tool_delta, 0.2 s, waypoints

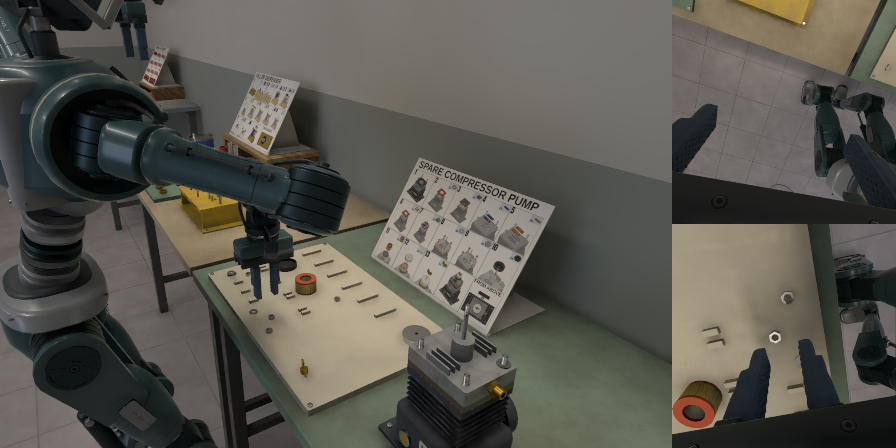R -144 525 856, -1 100 -1, -85 -1 -52, 26. L -516 93 1309, 0 100 0, 60 0 -80, 110. Base. Camera 605, 0 40 92, 100 0 0

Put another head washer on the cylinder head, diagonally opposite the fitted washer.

R467508518500500500500 L500500500 B500500500
